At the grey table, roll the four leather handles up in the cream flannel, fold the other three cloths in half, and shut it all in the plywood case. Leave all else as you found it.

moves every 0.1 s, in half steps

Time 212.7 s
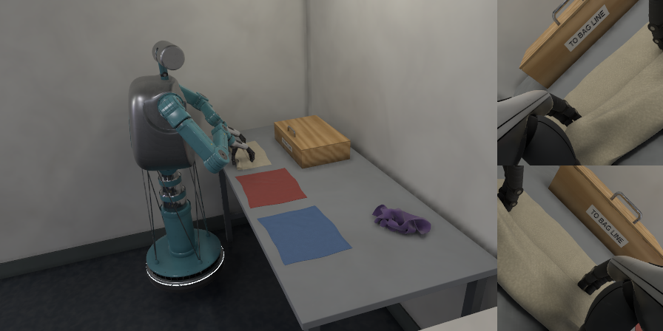C526 R469735743501600500596499527082t515498625i521595626m504595625e444694663 L459735790501600500404501473082t515502625i521405625m504405625e407680851

L498502499500500497500
L500500500501500498500
hold
L500500500
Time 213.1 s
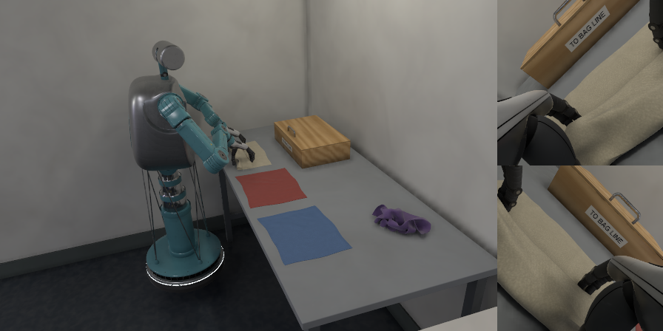C526 R469735743502600501596498527082t515498625i521595626m504595625e444694663 L458735790502600501404502473082t515502625i521405625m504405625e406681851

hold
R502500501t500505500i500496500m500494500 L502500501t500495500i500506500m500506500
R504500501t500510500i500491500m500489500 L504502501t500489500i500512500m500511500
R506500502t500511500i500490500m500488500 L506502502t500489500i500512500m500512500
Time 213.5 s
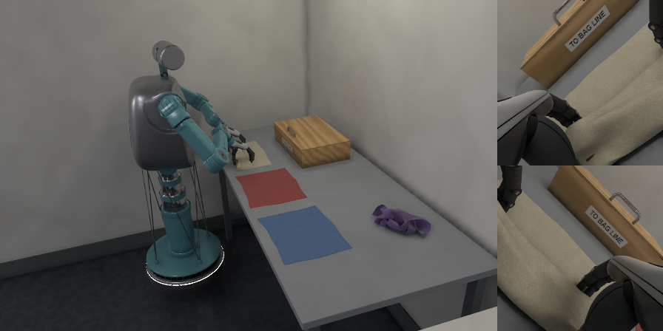C526 R470735743502600500596498527069t515504625i521589626m504588625e444694663 L459735790502600501404502473068t515495625i521413625m504412625e406681851

R506500502t500510500i500490500m500494500 L506500502t500489500i500505500m500506500
R506500502500500497500t500503500i500497500m501500500 L506500502t500497500i500505500m500505500
R506500502t500504500m500498500 L506500502t500497500i500503500
R506500502t500517499i500491499m500493499 L506500502t500496500i500504500m500502500
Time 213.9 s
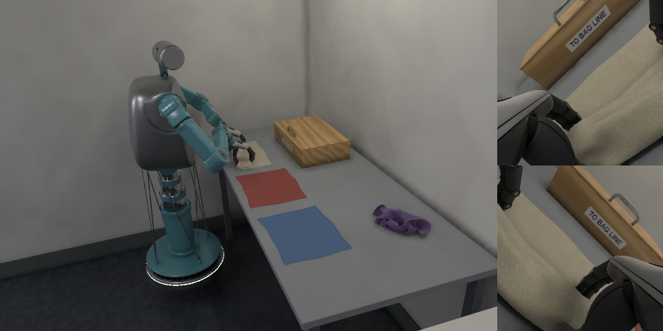C526 R471735744503600500596497527061t515509625i521584626m504585625e444694663 L460735790502600501404502473055t515489625i521419625m504419625e407680851

R507500500t501529496i500482498m500488498 L508500503t501482498i500511499m500506499
R507502500t502533493i500479497m500486498 L509500502t502471494i500518497m500510498
R506502502i500481496m500487498 L507500500500500497500t502476495m500510498
R506500502t501510497i500490498m500490499 Lt501489498i500509499m500508499
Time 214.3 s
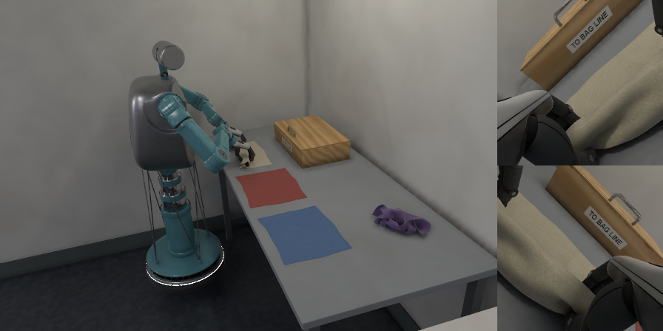C526 R472735744503600500596497527014t517538620i521566623m504569623e445693664 L462735790503600501404503473019t517465621i521434623m504428624e407680851

Rt499498502i500496500m500494501 Lt499501501m500505500
R500500500t499494503i500499501 L500502500t499506502i500500501m500502501
Rt499494502m500498501 Li500501501m500502501
Rt499496501i500499500m500498500 Lt499504502
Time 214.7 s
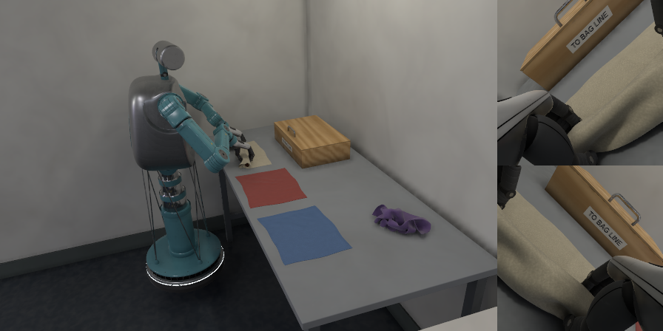C526 R473735744503600500596497527018t516532623i521565624m504565624e445693664 L462735790503600501404503473022t516470623i521435625m504432624e407680851

Rm500498501 Lt500503501
Rt500498501i500500501m500499501 Lm500501500
Rt500497501
hold
